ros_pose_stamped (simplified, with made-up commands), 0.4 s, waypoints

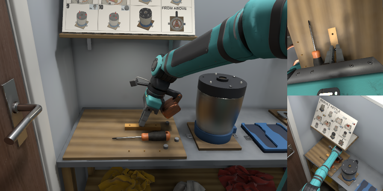R 429 347 43, -11 33 -94, 95 31 0, 8. Base. Camera -226 185 451, 89 22 -41, 25 -97 3
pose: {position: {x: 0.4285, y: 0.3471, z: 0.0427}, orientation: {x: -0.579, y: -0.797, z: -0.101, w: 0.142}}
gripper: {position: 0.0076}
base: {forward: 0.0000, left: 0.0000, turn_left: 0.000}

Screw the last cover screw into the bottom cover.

pose: {position: {x: 0.4279, y: 0.3469, z: 0.0574}, orientation: {x: -0.579, y: -0.797, z: -0.102, w: 0.141}}
gripper: {position: 0.0000}
